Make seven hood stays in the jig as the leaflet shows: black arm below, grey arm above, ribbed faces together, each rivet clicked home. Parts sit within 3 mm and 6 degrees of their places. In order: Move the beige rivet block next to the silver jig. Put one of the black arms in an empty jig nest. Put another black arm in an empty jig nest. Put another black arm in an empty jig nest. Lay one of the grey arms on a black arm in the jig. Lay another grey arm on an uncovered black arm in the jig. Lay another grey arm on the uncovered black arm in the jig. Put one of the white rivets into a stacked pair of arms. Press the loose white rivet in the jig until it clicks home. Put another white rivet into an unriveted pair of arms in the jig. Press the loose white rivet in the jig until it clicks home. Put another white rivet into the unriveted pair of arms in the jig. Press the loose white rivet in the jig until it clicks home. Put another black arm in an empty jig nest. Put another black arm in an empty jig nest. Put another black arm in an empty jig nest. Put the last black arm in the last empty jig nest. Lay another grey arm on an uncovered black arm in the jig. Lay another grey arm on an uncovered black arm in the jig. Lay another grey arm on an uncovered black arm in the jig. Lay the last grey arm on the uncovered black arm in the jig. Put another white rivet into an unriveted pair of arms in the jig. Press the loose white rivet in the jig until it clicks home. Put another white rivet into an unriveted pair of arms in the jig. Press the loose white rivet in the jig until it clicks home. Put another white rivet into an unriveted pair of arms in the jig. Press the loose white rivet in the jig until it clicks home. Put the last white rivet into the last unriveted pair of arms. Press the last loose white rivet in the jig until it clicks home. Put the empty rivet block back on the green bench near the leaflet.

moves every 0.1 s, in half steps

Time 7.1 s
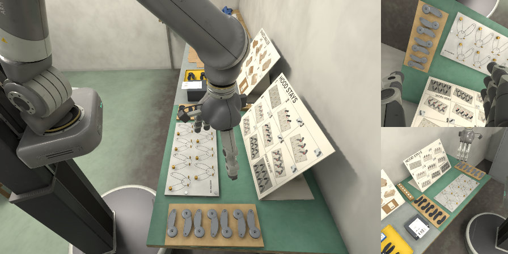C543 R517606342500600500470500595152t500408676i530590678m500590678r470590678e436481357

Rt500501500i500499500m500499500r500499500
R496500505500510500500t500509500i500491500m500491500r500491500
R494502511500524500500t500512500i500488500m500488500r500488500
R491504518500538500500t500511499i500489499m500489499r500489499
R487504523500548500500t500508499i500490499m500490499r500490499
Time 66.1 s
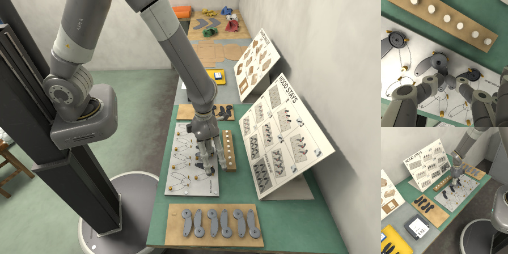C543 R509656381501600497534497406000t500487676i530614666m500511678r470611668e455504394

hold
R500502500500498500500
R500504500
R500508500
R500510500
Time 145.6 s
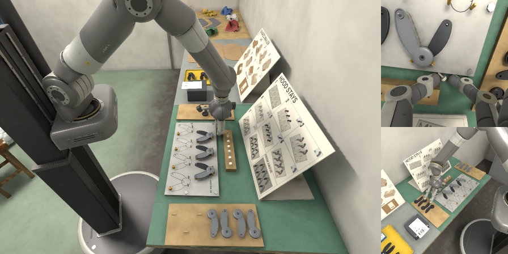C543 R527666421499600505495495600017t500479676i530624657m500519678r470622660e472521387

Rt500505500m500495500r500503497
hold
Rt500505500m500495500
Rt500505500m500495500
Rt500505500m500495500
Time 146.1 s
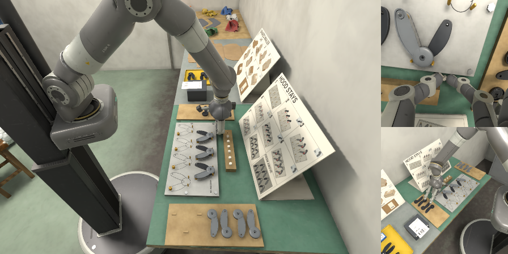C543 R527666421499600505495495600005t500485676i530624657m500513679r470621660e472521387

Rt500502500m500498500
Rt500501499i500499501m500496498r500502498
Ri500497502r500501499
Ri500496503r500500499
Rt500502499i500497502m500498499r500500499
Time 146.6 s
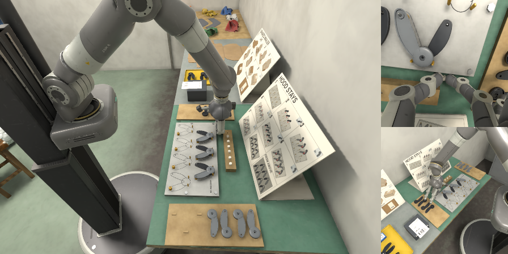C543 R527666421499600505495495600004t500484676i530621660m500512678r470618663e472521387

Ri500495504r500501499
hold
hold
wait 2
R500498500
hold
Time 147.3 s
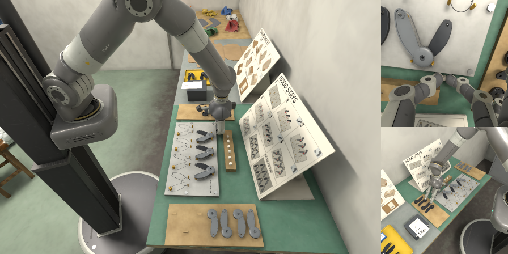C543 R527666421499600505495495600005t500484676i530616664m500512678r470616665e472520387

hold
R501500506
R501500511
R502500517
R502500517
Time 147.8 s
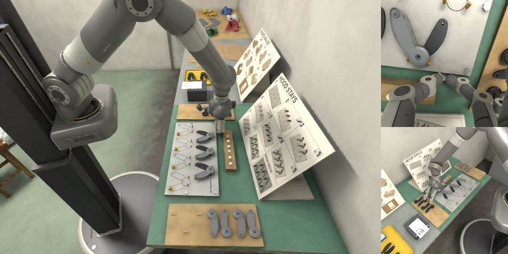C543 R528665423499600505495495600005t500484676i530616664m500512678r470616665e472521388

R504500518501498498500
R504500518501494498500
R505500517500488500500
R505500517500482500500
R506500515502476501500
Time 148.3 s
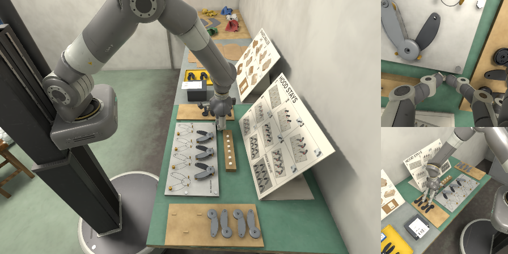C543 R529665428499600505486495599005t500484676i530616664m500512678r470616665e473522390

R508500512502470501500
R511500509501460498500
R508498509501452498500
R507498508502446501500
R508500506502442501500
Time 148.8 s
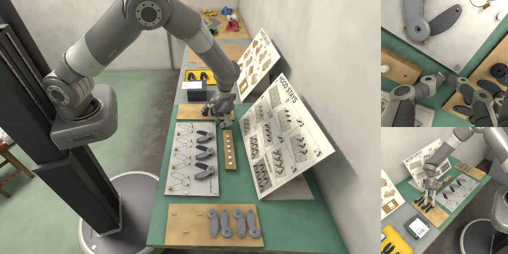C543 R531665430496600506448493585005t500484676i530616664m500512678r470616665e476526387

R509502505502440501500
R506500505500438500500
R505500504500438500500
R505500504503440500500
R506500502503440500500
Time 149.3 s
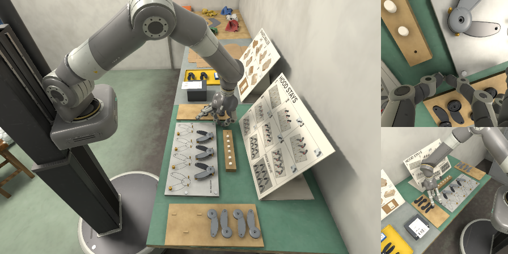C543 R532665432493600504409492541005t500484676i530616664m500512678r470616665e479531383

R504500501504440501500
R503500500508444499500
R501498498513450500500
R501498496517462501500
R502500494522472502500
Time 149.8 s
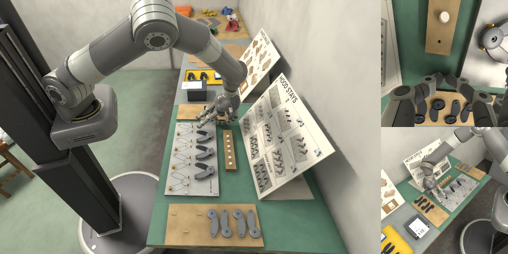C543 R533665432490599509401491491005t500484676i530616664m500512678r470616665e480535375

R502500494523482503500
R501500496520492503500r500503498e498532442
R502500497512498502500t500501500m500499500r500501499
R501500498504500501500t500499500m500501500r500499500
R499500502t500498500m500502500r500499501
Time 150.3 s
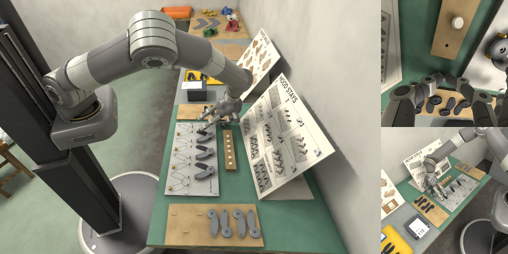C543 R534665431487597522402491481005t500484676i530616664m500513678r470616664e480541364

Rt500496500m500504500r500497502
Rt500495500m500505500
Ri500504497m500505500r500504496
Rt500497500i500506495r500509493
Ri500507495m500502500r500509493
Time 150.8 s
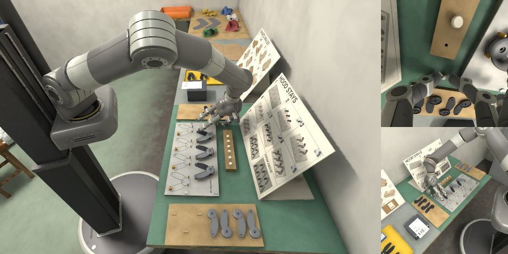C543 R533665431487597522402491481016t500479676i530618662m500518678r470616664e480541364

Ri500505496r500506495
hold
Ri500501499
hold
hold
R500480500i500501499
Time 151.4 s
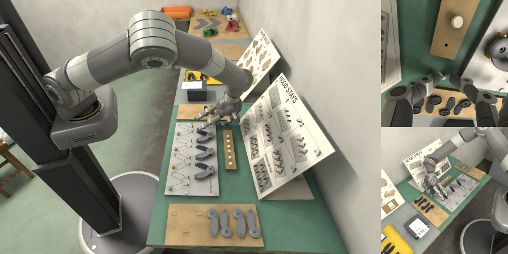C543 R533665431487597522402491481018t500478676i530624657m500519678r470624657e480541364

R500462500500502500500e486482489
R498464499498514499500e485478490
R497476500498528499500
R496484502496542499500
R496488499494556501500
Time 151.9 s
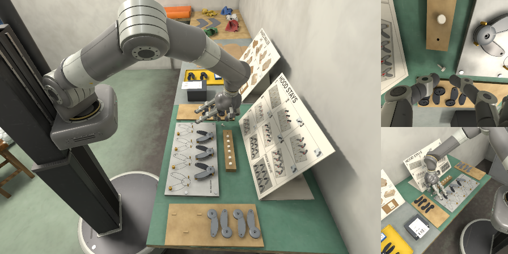C543 R533657431492597522400492502018t500478676i530625657m500519678r470624657e476534364

R496488502493568502500
R496490502492576501500
R496492505490580503500
R496494505492584504500
R498494503493586505500
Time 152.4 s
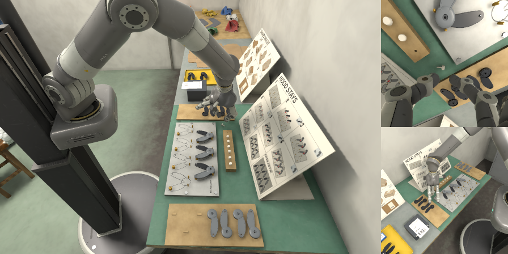C543 R532655431505599516428492569018t500478676i530625657m500519678r470624657e470521376

R498494503494584508500
R500494503494584508500
R502498504494584508500
R502498504497584508500
R502498501498582509500
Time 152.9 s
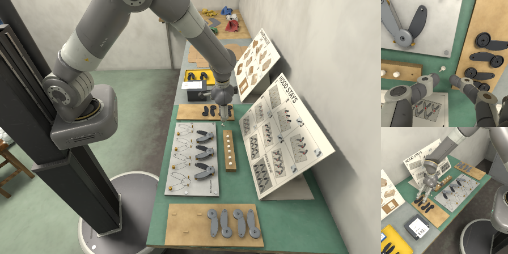C543 R533654432506600506502494600018t500478676i530625657m500519678r470624657e468516392

R500500500501574508500
R500502500502562507500
R500504500501546506500
R500506500500532503500
R500506500500518503500
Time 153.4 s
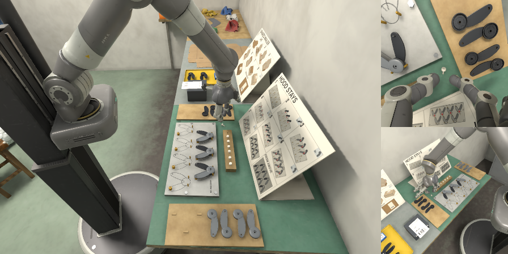C543 R533655432503600504554495584018t500478676i530625657m500519678r470624657e468516398

hold
hold
hold
R502518501500498497500
R502536501500496497500
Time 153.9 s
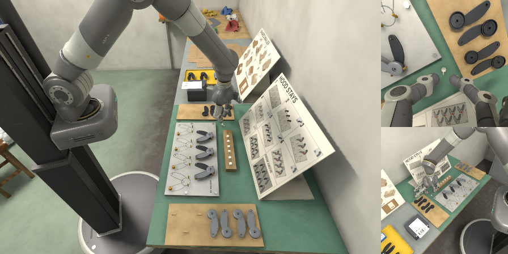C543 R533657432503600504556495583018t500478676i530625657m500519678r470624657e469517399

R502540501
R502534501
R500526500
R500518500
R500508500
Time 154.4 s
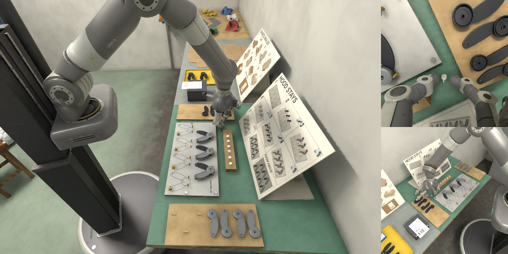C543 R533665432503600504555495584018t500478676i530625657m500519678r470624657e473522400

hold
hold
Rt500505500m500495500
hold
Rt500505500m500494500
